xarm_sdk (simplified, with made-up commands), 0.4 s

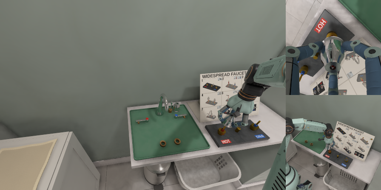R 362 -283 139, 0 1 -100, 99 14 0, 41, tips 0 -29 146, 24 14 146, -25 14 146. Base. Camera 59 196 604, 77 -12 -63, -16 -99 0
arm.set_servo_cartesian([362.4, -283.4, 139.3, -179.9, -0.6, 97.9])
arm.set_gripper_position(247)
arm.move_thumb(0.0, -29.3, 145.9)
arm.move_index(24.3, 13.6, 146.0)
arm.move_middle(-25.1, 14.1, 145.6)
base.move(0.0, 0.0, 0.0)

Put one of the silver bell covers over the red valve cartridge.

arm.set_servo_cartesian([362.7, -289.3, 134.6, -179.9, -0.1, 97.9])
arm.set_gripper_position(155)
arm.move_thumb(0.0, -15.3, 140.9)
arm.move_index(6.3, 3.6, 138.0)
arm.move_middle(-9.1, 4.1, 138.6)
base.move(0.0, 0.1, 0.0)
